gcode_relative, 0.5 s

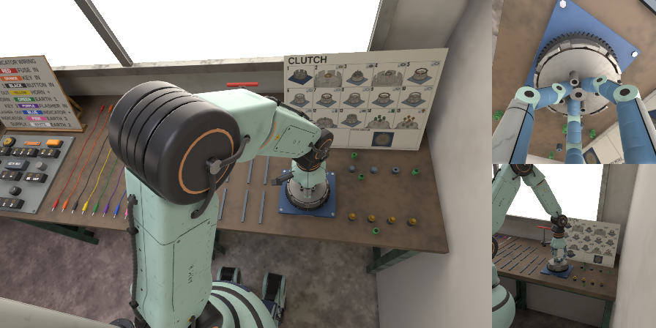R 339 -215 78, 2 -1 -100, 100 0 2, 16, tips 0 -11 146, 17 9 146, -15 9 146. Base. Camera 21 -212 810, 45 23 -87, 15 -97 -18

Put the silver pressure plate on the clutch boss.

G91 G1 X-0.4 Y0.0 Z-0.2 A0.0 B0.0 C0.0 S23.2
M100 (thumb) 0.0 -10.7 3.0
M100 (index) 14.8 7.5 5.2
M100 (middle) -15.0 5.7 5.3
